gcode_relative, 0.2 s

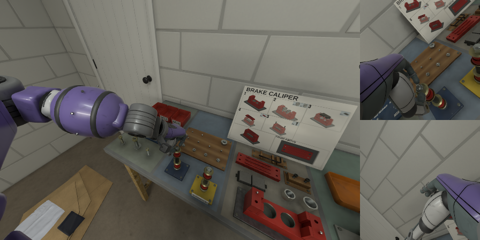R 459 -226 468, 37 92 -9, 91 -35 21, 96, tips 15 -12 123, 21 106 124, 4 106 125, -13 107 122. L 412 137 144, 0 0 -100, -92 38 0, 13, tips 18 -27 107, 17 -66 108, 7 -44 72, -10 -40 64. Base. Camera 141 28 524, 74 26 -63, 33 -94 0

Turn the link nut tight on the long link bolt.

T2 G91 G1 X0.0 Y0.0 Z0.0 A0.0 B0.0 C0.0 S11.6
T2 M100 (thumb) 0.0 -1.4 -1.0
T2 M100 (ring) 0.0 0.5 1.0
